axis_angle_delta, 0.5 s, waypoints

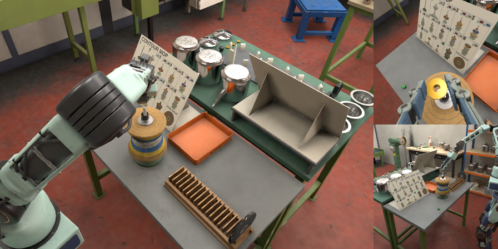R 547 98 336, 43 45 -78, 73 -68 1, 38. Base. Camera -34 -514 1046, 57 40 -71, 61 -79 4

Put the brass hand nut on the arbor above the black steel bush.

position: -0.1 -1.1 -0.2; rotation: 0.39 -0.18 0.90 3.9; gripper: 2.9
base: 0.0 0.0 0.0
